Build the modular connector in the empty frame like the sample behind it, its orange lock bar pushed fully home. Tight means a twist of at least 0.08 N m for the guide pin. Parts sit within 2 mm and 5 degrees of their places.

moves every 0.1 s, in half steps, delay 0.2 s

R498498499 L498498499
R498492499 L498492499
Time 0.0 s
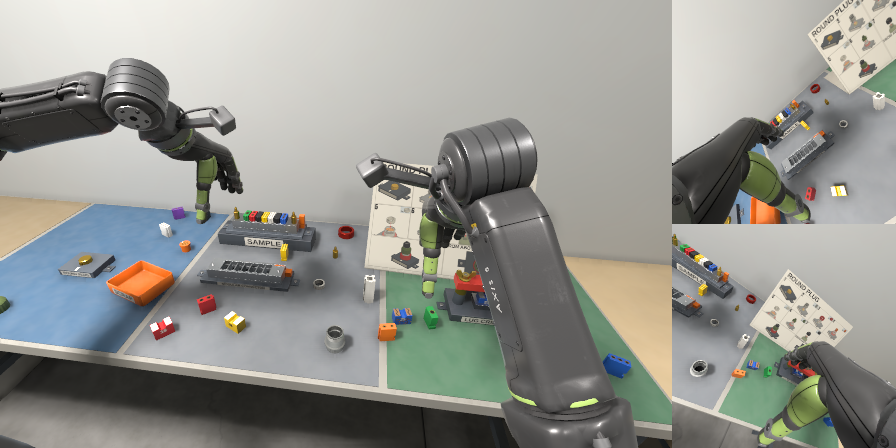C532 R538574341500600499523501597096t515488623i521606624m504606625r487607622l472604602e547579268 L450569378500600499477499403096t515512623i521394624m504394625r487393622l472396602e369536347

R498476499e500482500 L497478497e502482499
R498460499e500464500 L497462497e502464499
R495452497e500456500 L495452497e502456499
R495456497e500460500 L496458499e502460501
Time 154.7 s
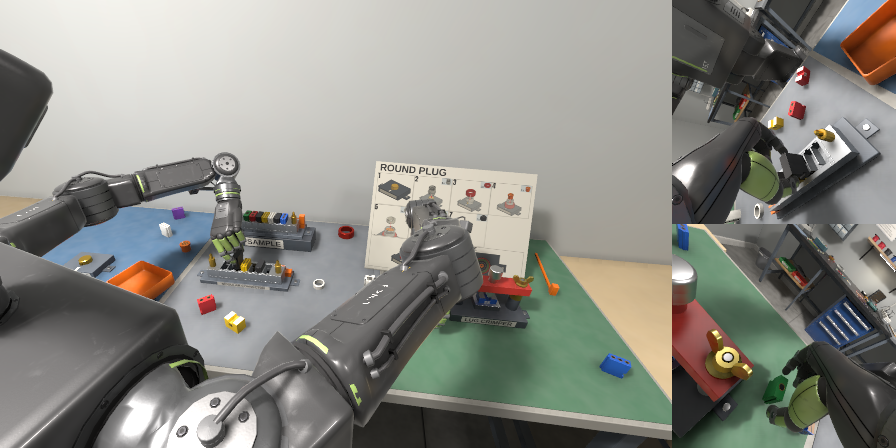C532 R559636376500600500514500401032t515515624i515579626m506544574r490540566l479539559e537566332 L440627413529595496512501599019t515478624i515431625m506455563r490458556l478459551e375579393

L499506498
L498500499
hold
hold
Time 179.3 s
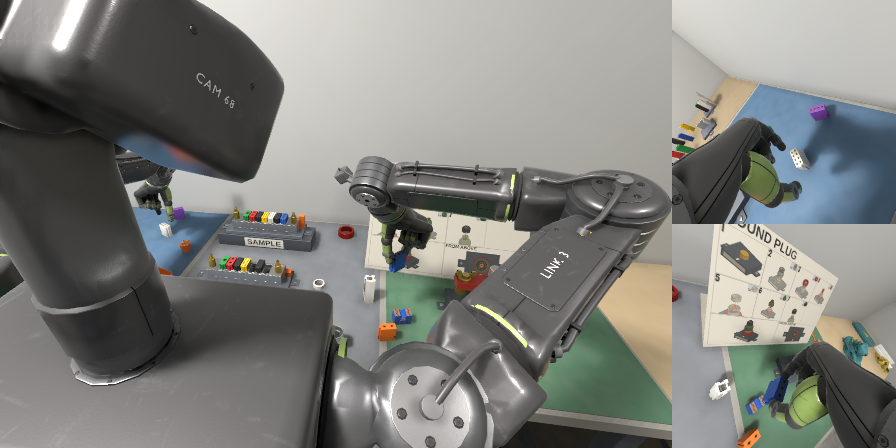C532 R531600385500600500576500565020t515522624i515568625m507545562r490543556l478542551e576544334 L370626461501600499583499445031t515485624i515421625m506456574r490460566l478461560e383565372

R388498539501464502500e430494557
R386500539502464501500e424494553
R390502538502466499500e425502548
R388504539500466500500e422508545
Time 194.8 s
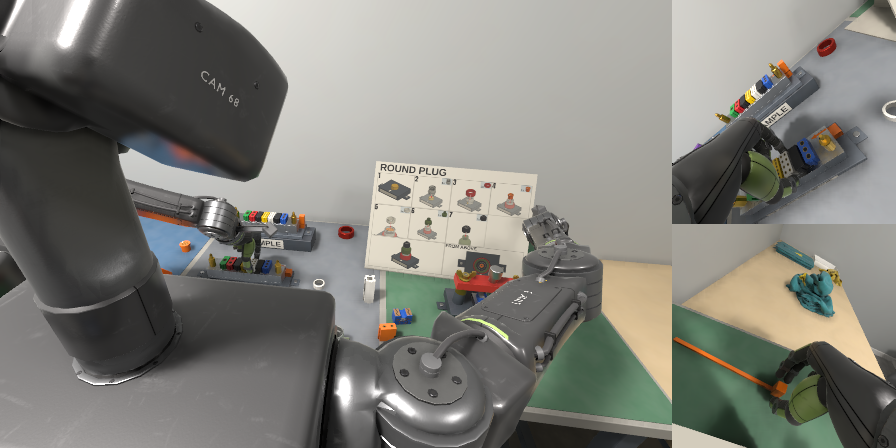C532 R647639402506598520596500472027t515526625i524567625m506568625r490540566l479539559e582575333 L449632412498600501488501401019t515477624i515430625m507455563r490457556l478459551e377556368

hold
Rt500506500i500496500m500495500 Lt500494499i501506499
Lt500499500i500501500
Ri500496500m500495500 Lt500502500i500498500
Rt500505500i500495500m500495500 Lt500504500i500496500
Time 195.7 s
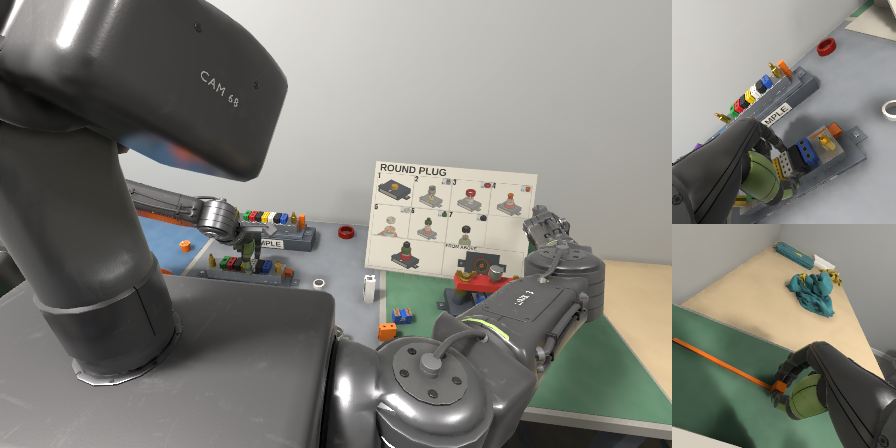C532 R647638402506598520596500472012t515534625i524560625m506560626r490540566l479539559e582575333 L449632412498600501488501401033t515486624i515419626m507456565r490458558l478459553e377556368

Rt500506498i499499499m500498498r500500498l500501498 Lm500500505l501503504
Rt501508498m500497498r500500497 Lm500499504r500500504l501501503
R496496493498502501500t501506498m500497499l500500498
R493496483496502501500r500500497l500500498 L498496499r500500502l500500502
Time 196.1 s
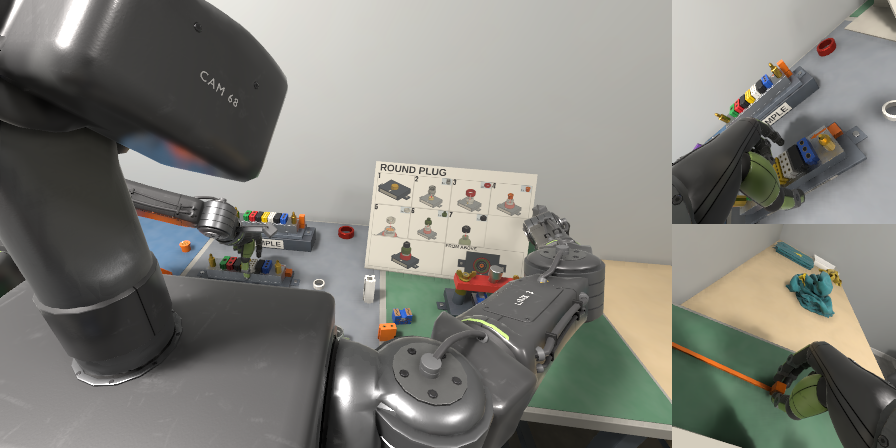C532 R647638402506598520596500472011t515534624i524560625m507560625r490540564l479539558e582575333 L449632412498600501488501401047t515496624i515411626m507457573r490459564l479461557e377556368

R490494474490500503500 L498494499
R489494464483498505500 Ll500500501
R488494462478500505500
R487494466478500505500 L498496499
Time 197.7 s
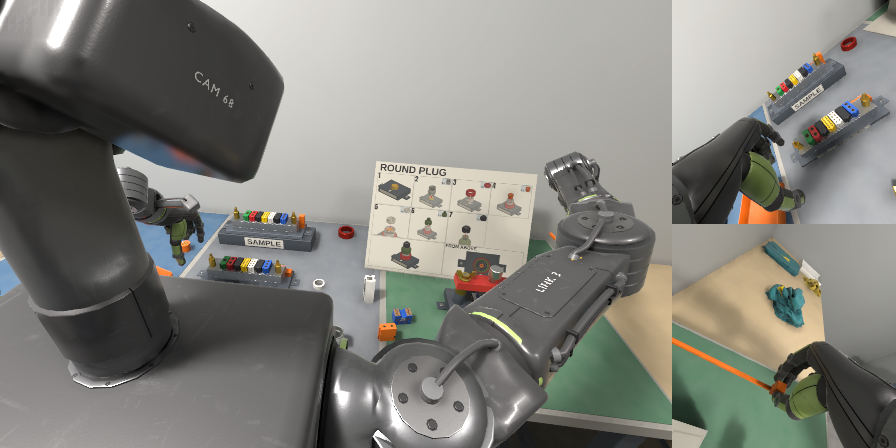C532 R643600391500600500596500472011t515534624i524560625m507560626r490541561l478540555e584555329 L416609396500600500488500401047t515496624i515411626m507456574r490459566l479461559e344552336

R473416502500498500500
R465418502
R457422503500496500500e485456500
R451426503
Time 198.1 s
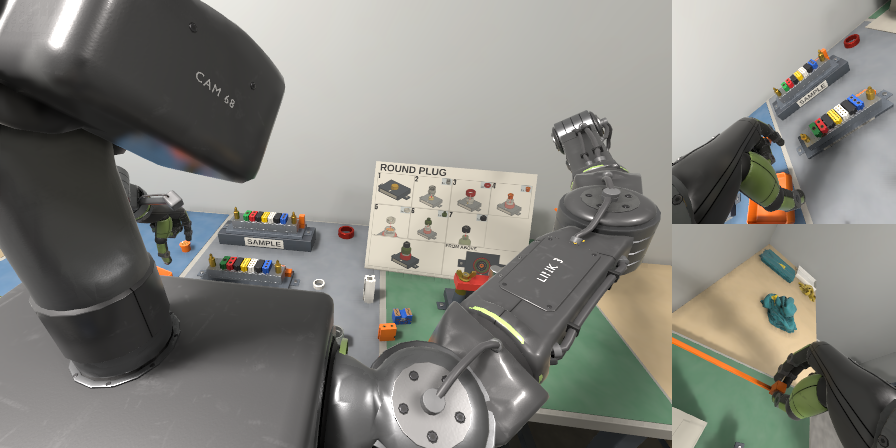C532 R638584392500600500596500473011t515534624i524560625m507560626r490541561l478540555e581548330 L414608395500600500488500401047t515496624i515411626m507456574r490459566l479461559e342553334

R445430504499496498500t501505499i499499500m499496498
R437438507500494500500
R433444508500492500500
R427450508500490500500
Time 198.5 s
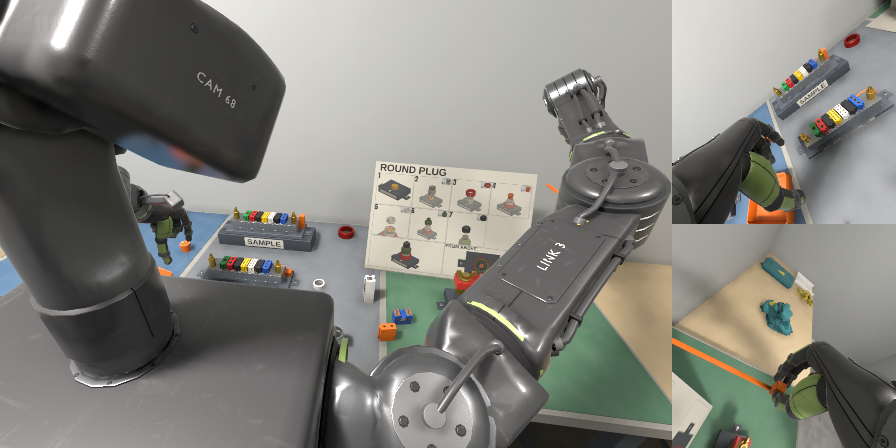C532 R625567394500600500597500476011t515534624i524560625m506559625r490541561l478540555e579539329 L414608395500600500488500401047t515496624i515411626m507456574r490459566l479461559e342553334

R423458507500488500500
R421466508500488500500
R435476505500490500500
R467488502
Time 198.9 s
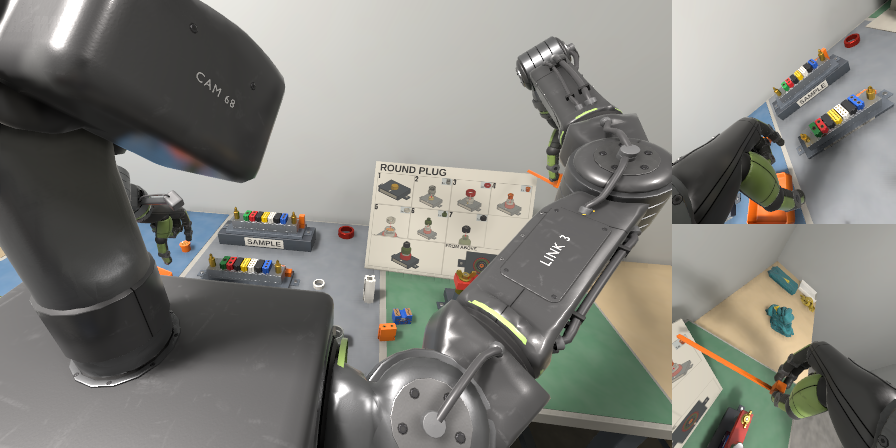C532 R611558396501600500599500484011t516534624i523560626m506559625r490541561l478540555e577535328 L414608395500600500488500401047t515496624i515411626m507456574r490459566l479461559e342553334

R493496498499498502500
R501498498
hold
hold
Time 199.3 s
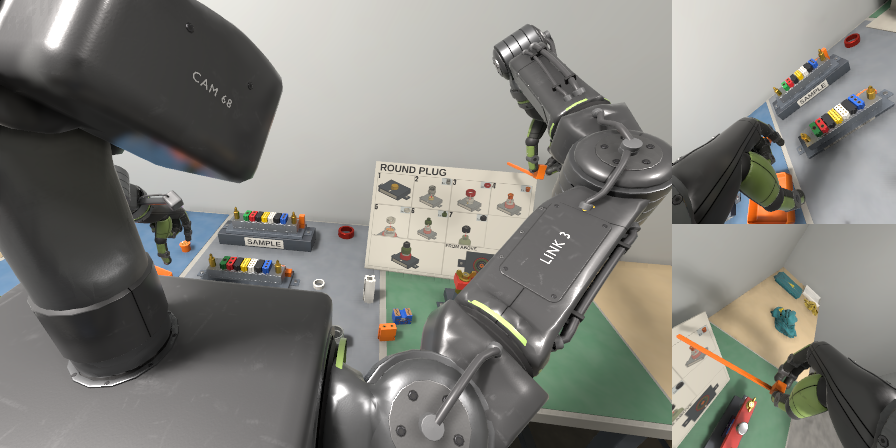C532 R605556397500600499599500487011t516534624i523560626m506559625r490541561l478540555e576534328 L414608395500600500488500401047t515496624i515411626m507456574r490459566l479461559e342553334

hold
Rt499505499i500497499m500497499
R501500498
hold
hold
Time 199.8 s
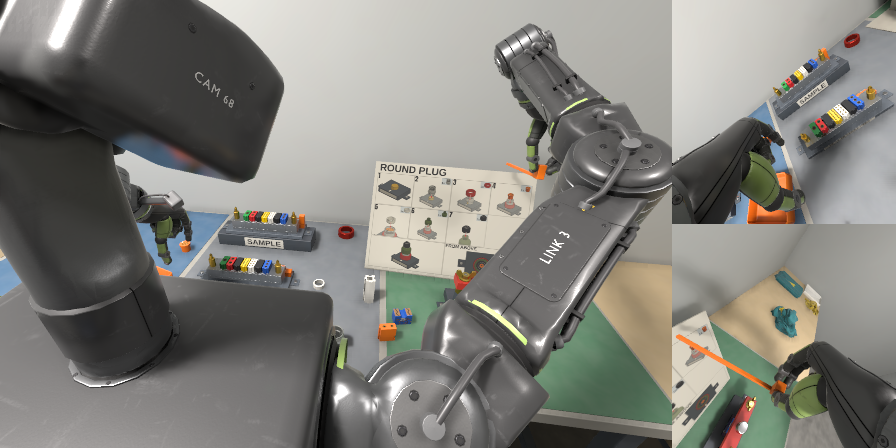C532 R605556397500600499599500487011t515534625i524560625m506559625r490541561l478540555e576534328 L414608395500600500488500401047t515496624i515411626m507456574r490459566l479461559e342553334

R499498498
hold
R495498497
R467492502502492499500e496488495
R433486506502486499500e491474490
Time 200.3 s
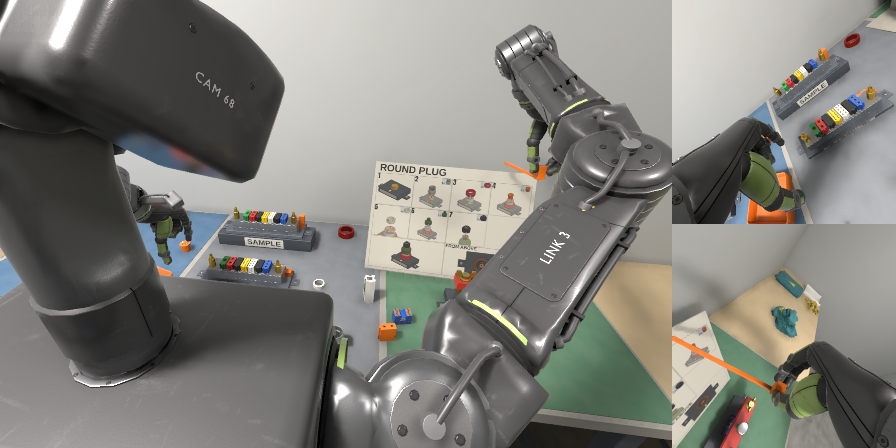C532 R605557397500600499599500487011t515534625i524560625m506559625r490541561l478540555e576534328 L414608395500600500488500401047t515496624i515411626m507456574r490459566l479461559e342553334

R414488508501482498500e485466492
R411496509500478500500e486474496
R413504510500476500500e487480498
R417510509500476500500e485480498
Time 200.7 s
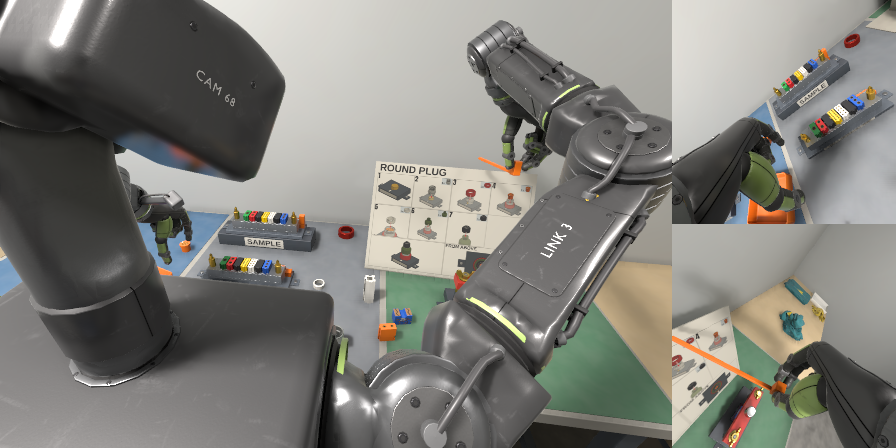C532 R588555399501600500600499501011t515534625i524560625m506559625r490541561l478540555e574529326 L414608395500600500488500401047t515496624i515411626m507456574r490459566l479461559e342553334

R419516508501474502500e488488502
R419520508501470502500e494498506 L501496498
R421528510500468500500e497504509
R423534509498468501500e497506509
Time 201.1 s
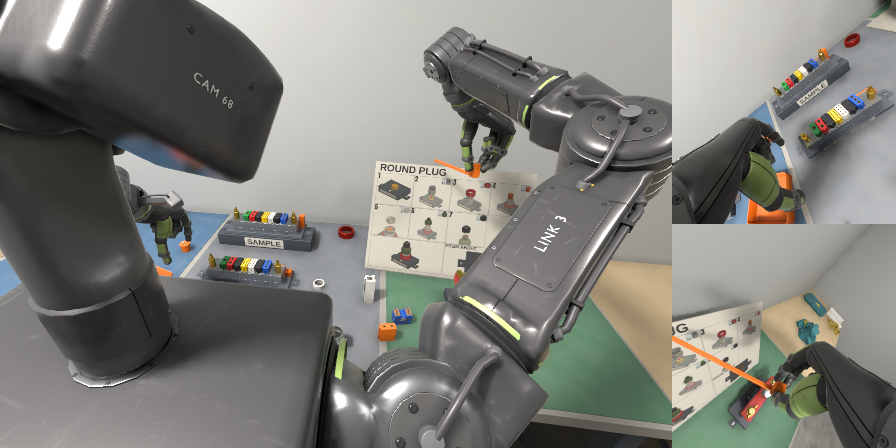C532 R569559402501600501598499522011t515534625i524560625m506559625r490541561l478540555e572526326 L414608395500600500488500401047t515496624i515411626m507456574r490459566l479461559e342553334

R425540508499466502500e497508511
R429542507501466502500
R433548506501464502500
R437552507500462500500
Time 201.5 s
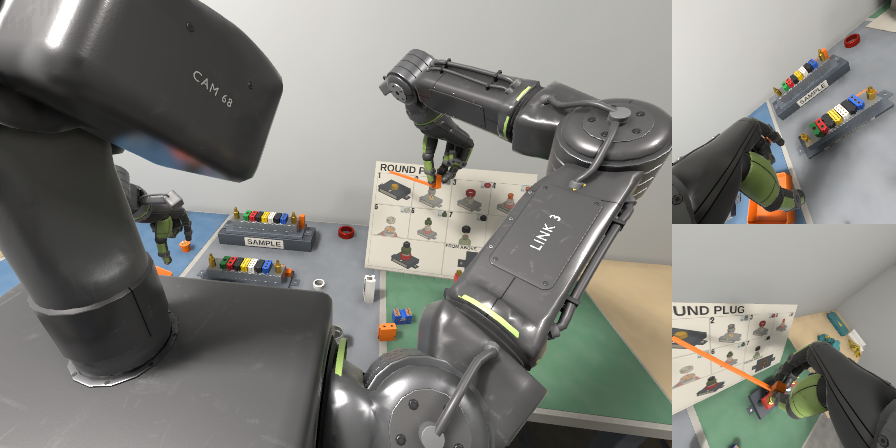C532 R551569405501600500587499548011t515534625i524560625m506559625r490541561l478540555e571527329 L414608395500600500488500401047t515496624i515411626m507456574r490459566l479461559e343553334

R439558506500462500500
R443560505501464502500
R447564506501462502500
R451566505501462502500
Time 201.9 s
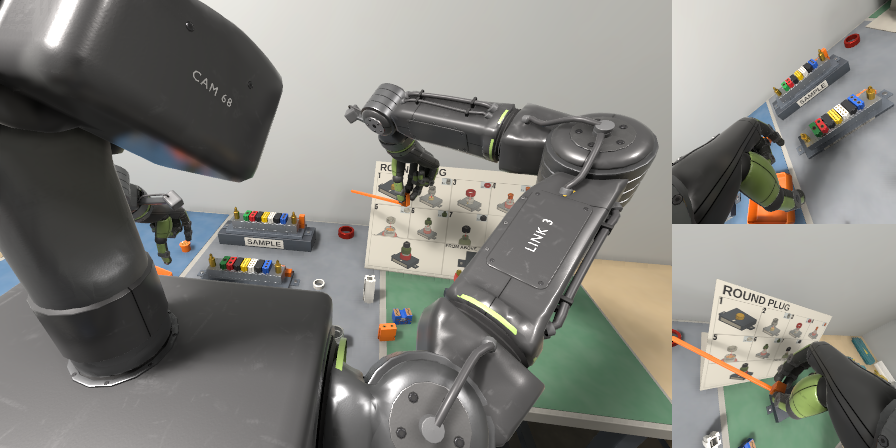C532 R539581406501600500572499569011t515534625i524560625m506559625r490541561l478540555e572532332 L414608395500600500488500401047t515496624i515411626m507456574r490459566l479461559e343553334

R455570503501462502500
R459574504500464500500
R463574503500464500500
R465576502501464502500
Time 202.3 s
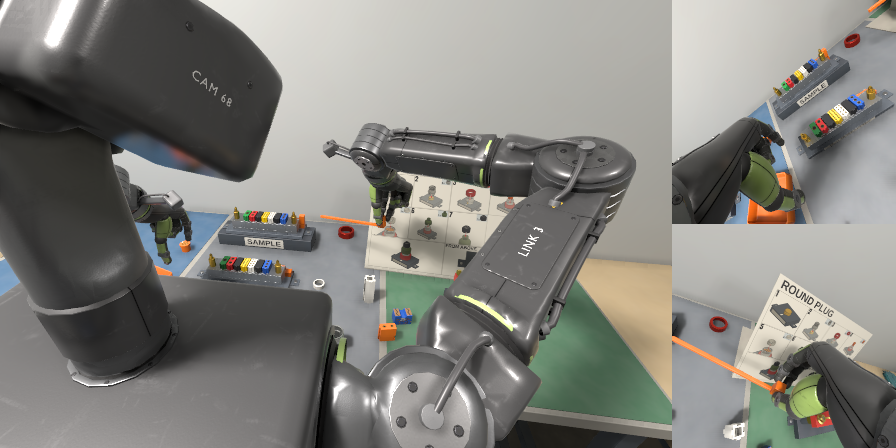C532 R528597408501600500550500587011t515534625i524560625m506559625r490541561l478540555e573540336 L414608395500600500488500401047t515496624i515411626m507456574r490459566l479461559e343553334

R471578503501468502500e504532511
R475578501500470500500
R481568500500474500500
R487560498501480502500
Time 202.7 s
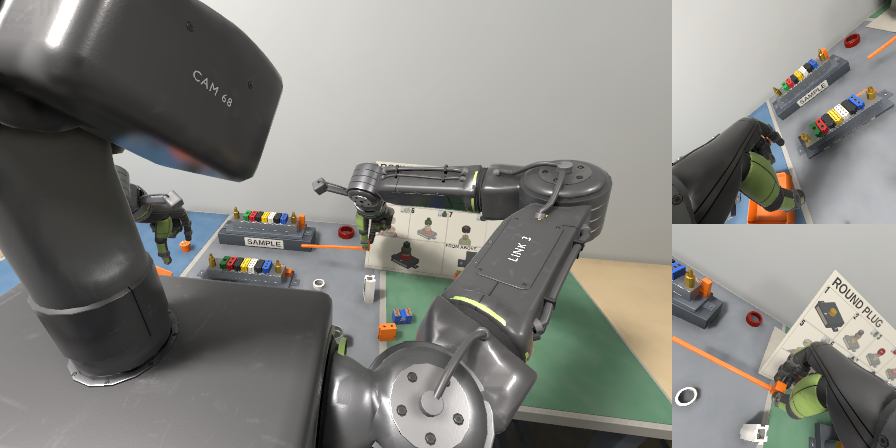C532 R521616409501600500524500597011t515534625i524560625m506559625r490541561l478540555e573548339 L414608395500600500488500401047t515496624i515411626m507456574r490459566l479461559e342553334

R491548499501486502500
R494538500500488500500
R496522499
hold
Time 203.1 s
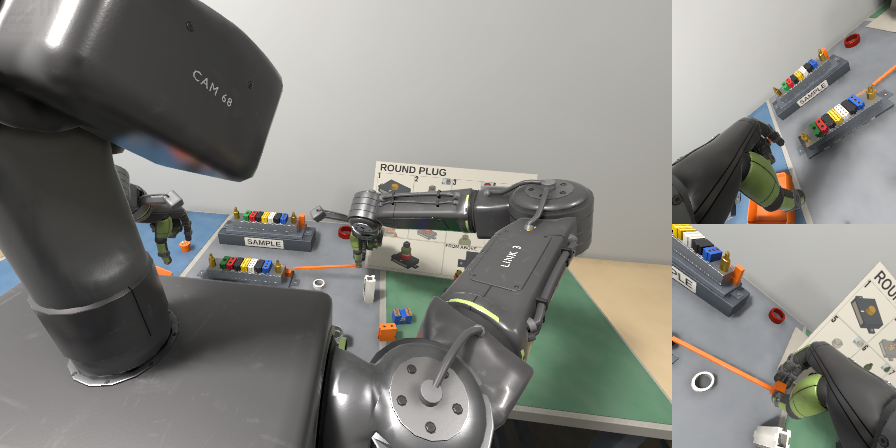C532 R519626409500600500514500599011t515534625i524560625m506559625r490541561l478540555e574554341 L414608395500600500488500401047t515496624i515411626m507456574r490459566l479461559e342553334

R501498498502500501500
hold
R501498498
hold
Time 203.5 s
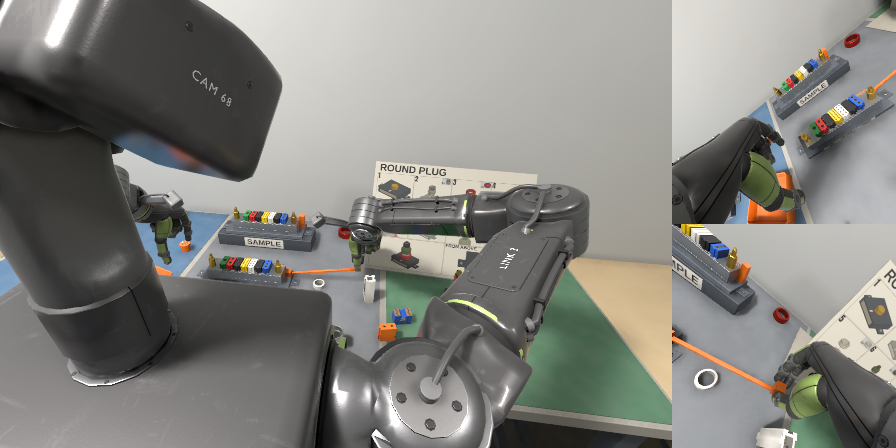C532 R519627409500600501513499599011t515534625i524560625m506559625r490541561l478540555e574555340 L414608395500600500488500401047t515496624i515411626m507456574r490459566l479461559e342553334

hold
L501498498
R502498499 L503498497
hold
Rm500498500
hold
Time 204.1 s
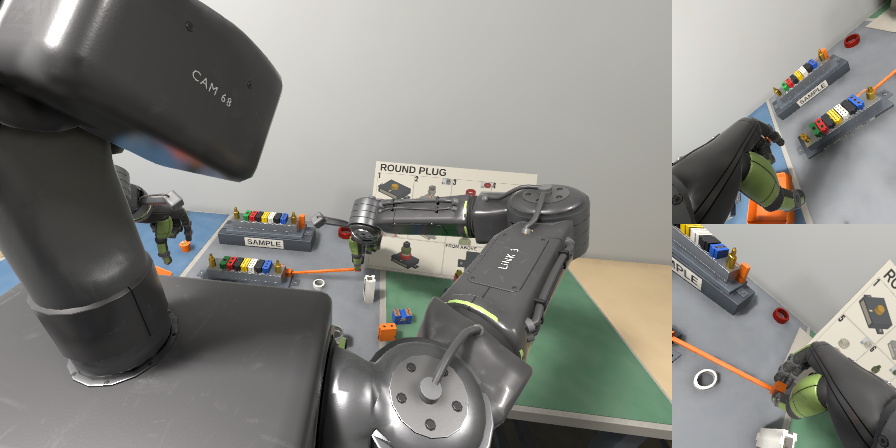C532 R519627409500600501513499599011t515534625i524560625m506559625r490541561l478540555e574555340 L414608395500600500488500401047t515496624i515411626m507456574r490459566l479461559e343553335

hold
R503498497500500506500
R505498494498502515500
R506500494500504519500
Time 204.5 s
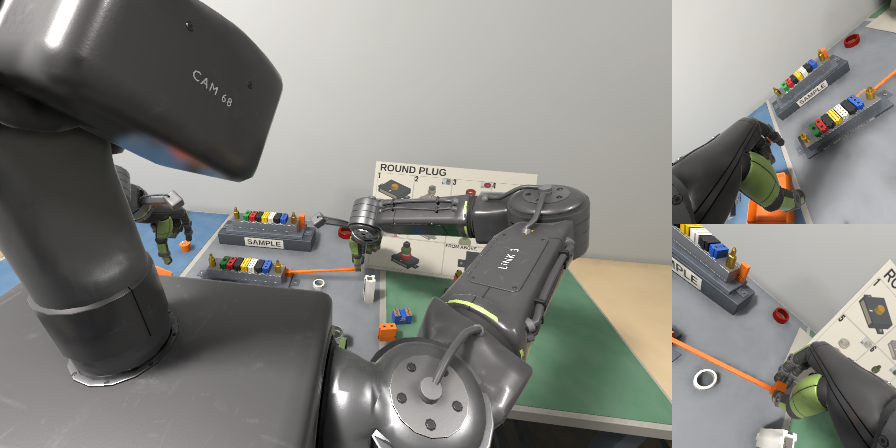C532 R519627409497600500513500599011t515534625i524560625m506560626r490541561l478540555e575555340 L414608395500600500488500401047t515496624i515411626m507456574r490459566l479461559e343553335

R503502495500504519500e516506485
R496508495500502515500
R493512496500500508500
R493514498499500504500
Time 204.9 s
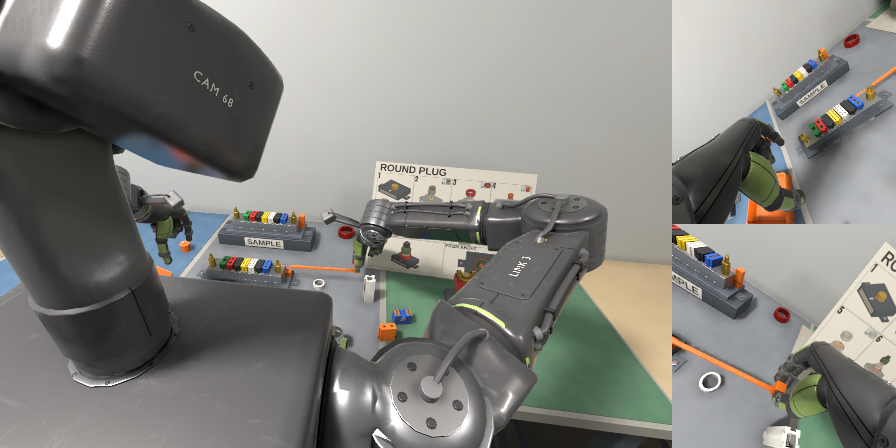C532 R518629408485599500515502599011t515534625i524560625m506560626r490541561l478540555e578557337 L414608395500600500488500401047t515496624i515411626m507456574r490459566l479461559e343553335

R494510500
R498506499m500497498
hold
hold
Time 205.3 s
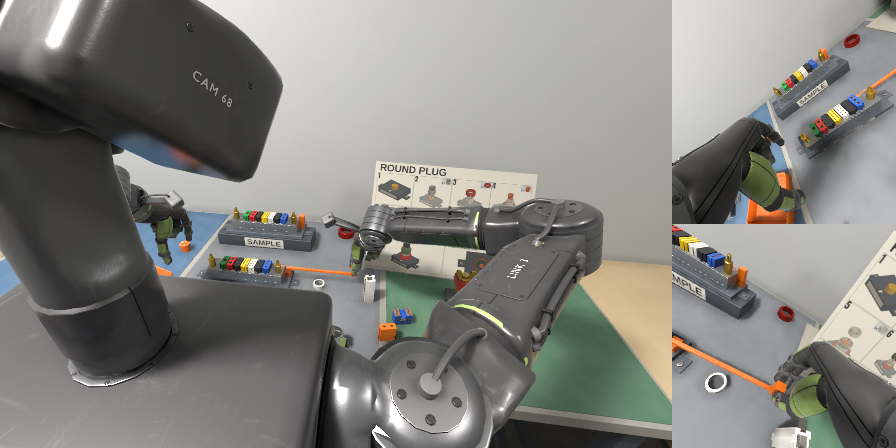C532 R517631409483599500515503599011t515534625i524560625m506560626r490541561l478540555e578559338 L414608395500600500488500401047t515496624i515411626m507456574r490459566l479461559e343553335

hold
R501498498503502495500
R501498498504506493500
R499500498
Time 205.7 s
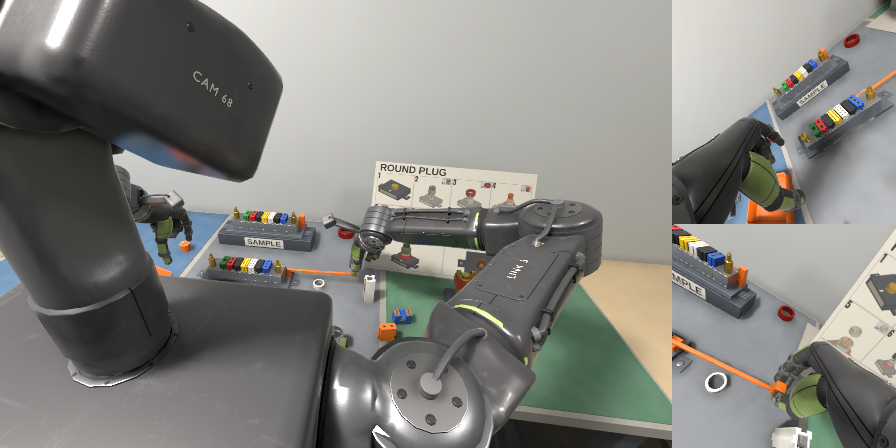C532 R517631409486599501516501599011t515534625i524560625m506560625r490541561l478540555e577559338 L414608395500600500488500401047t515496624i515411626m507456574r490459566l479461559e343553335

R501502498
R501504498
R501506498
hold
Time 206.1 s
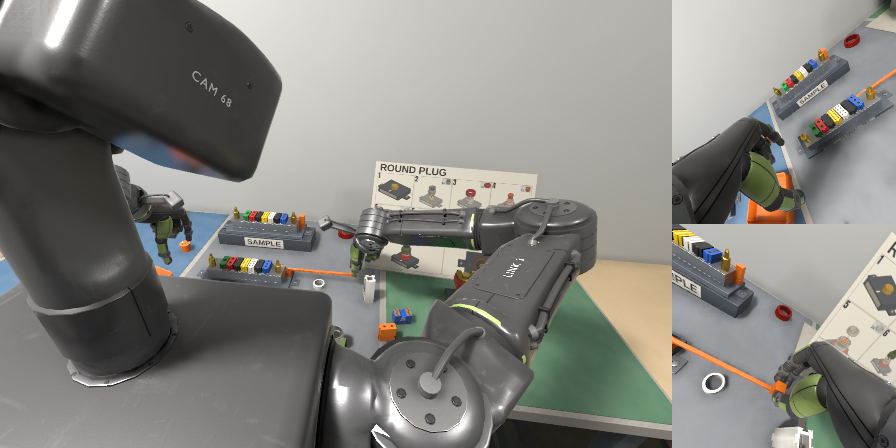C532 R517632409487599502518501598011t515534625i524560625m506560625r490541561l478540555e577560338 L414608395500600500488500401047t515496624i515411626m507456574r490459566l479461559e343553335

hold
hold
R499498496
R498500494
R496502495
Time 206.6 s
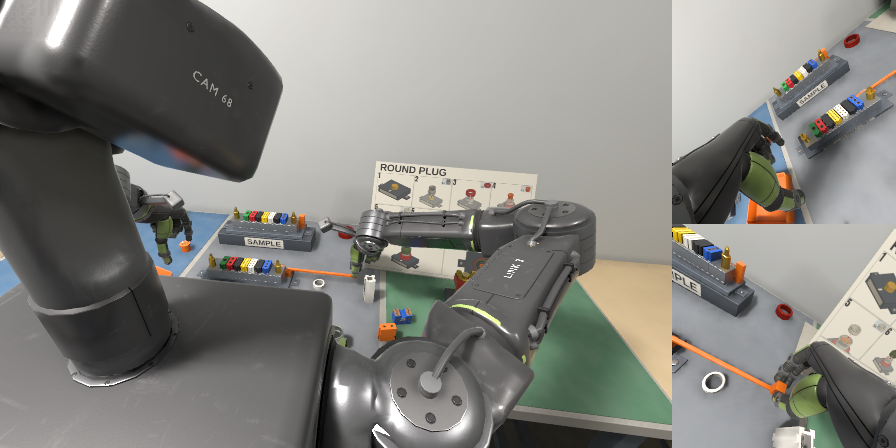C532 R517633408487599502518501598011t515534625i524560625m506560625r490541561l478540555e577560339 L414608395500600500488500401047t515496624i515411626m507456574r490459566l479461559e343553335

R496502495
hold
hold
hold
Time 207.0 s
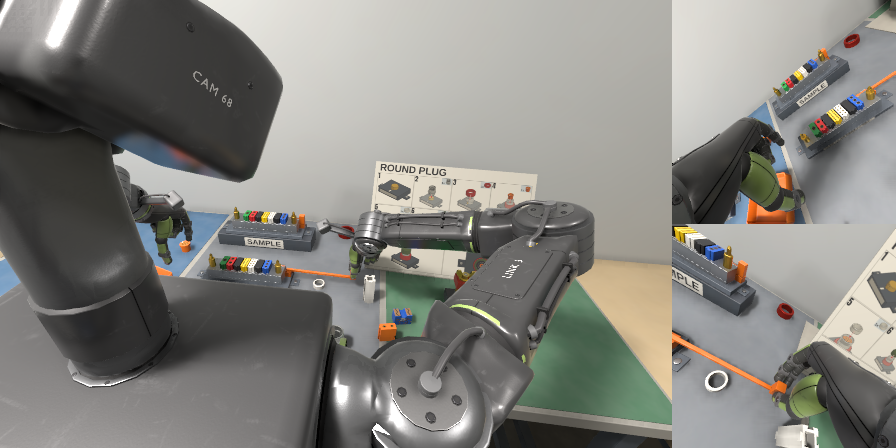C532 R517633408487599502518501598011t515534625i524560625m506560625r490541561l478540555e577560339 L414608395500600500488500401047t515496624i515411626m507456574r490459566l479461559e343553335

R499498496
hold
R499498496
hold
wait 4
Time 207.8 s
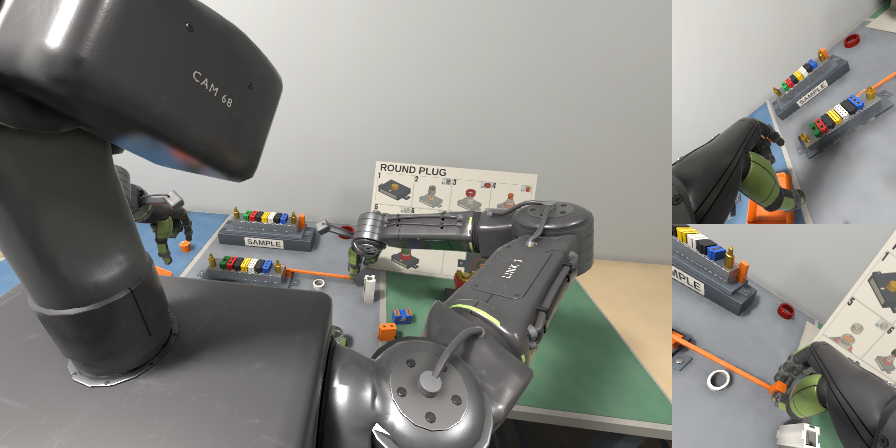C532 R516633408487599502518501598011t515534625i524560625m506560625r490541561l478540555e577560339 L414608395500600500488500401047t515496624i515411626m507456574r490459566l479461559e343553335

R499498496
R497498497
R494498500
R492498500
hold
Rt502505499
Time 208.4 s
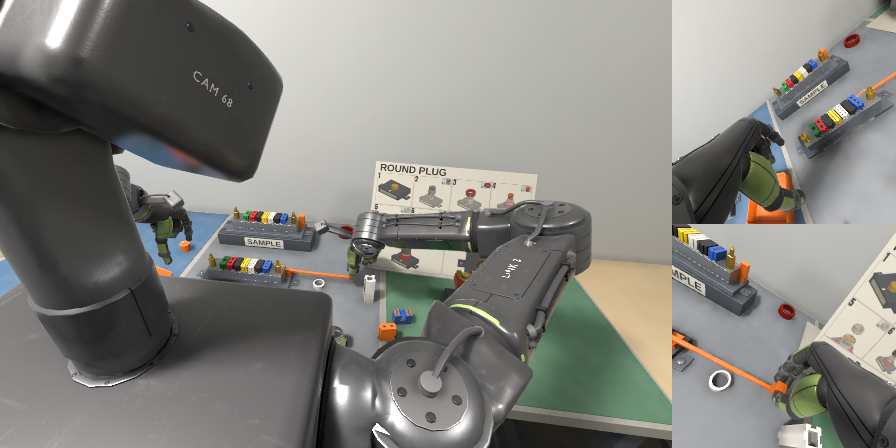C532 R515633408487599502518501598011t514534625i524560625m506560625r490541561l478540555e576561340 L414608395500600500488500401047t515496624i515411626m507456574r490459566l479461559e343553335

R495496497
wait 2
R499498498t504505499
R503498497
R505498496
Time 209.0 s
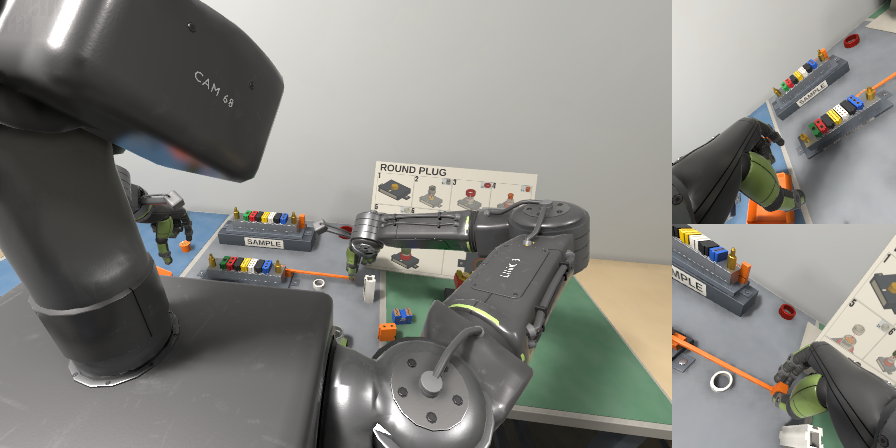C532 R515633408487599502518501598011t513534625i524559625m506560625r490541561l478540555e576561340 L414608395500600500488500401047t515496624i515411626m507456574r490459566l479461559e343553335

R508498498
hold
Rt500506498m500499500
hold
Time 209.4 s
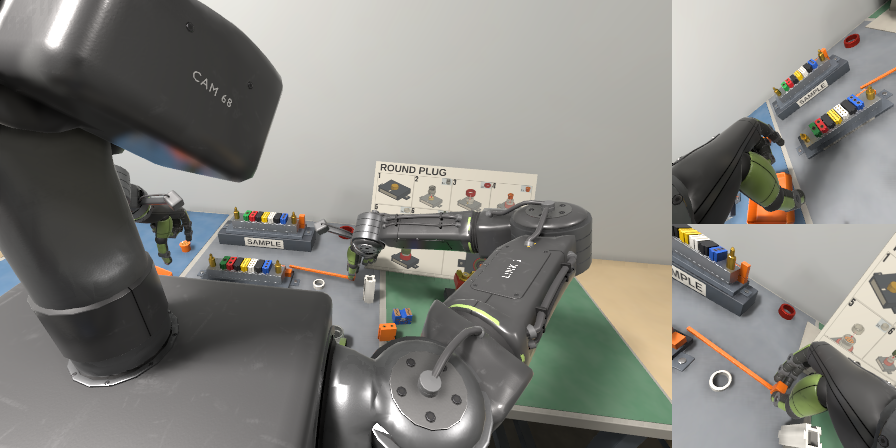C532 R516633408487599502518501598011t516534625i524560625m506559625r490541561l478540555e577561339 L414608395500600500488500401047t515496624i515411626m507456574r490459566l479461559e343553335

hold
R501492498
R501486498
R503480497
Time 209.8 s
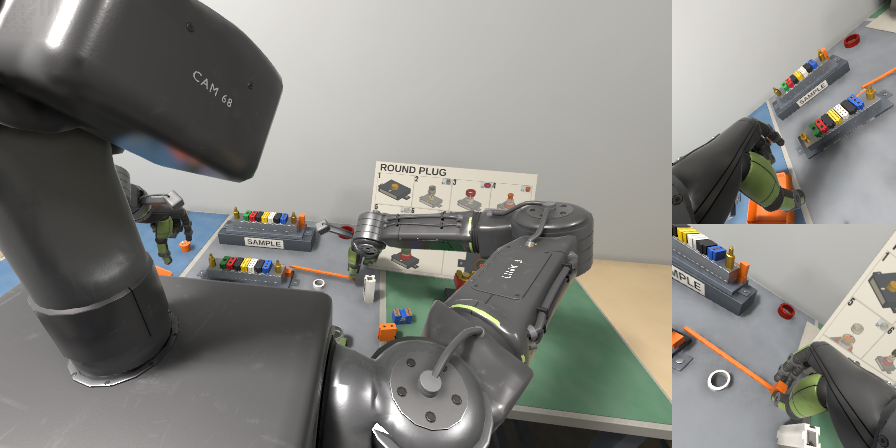C532 R516633408487599502518501598011t516534624i524560625m506559625r490541561l478540555e577560339 L414608395500600500488500401047t515496624i515411626m507456574r490459566l479461559e343553335

R503478497e503482495
R503476497
R503476497
R504484499t499505499
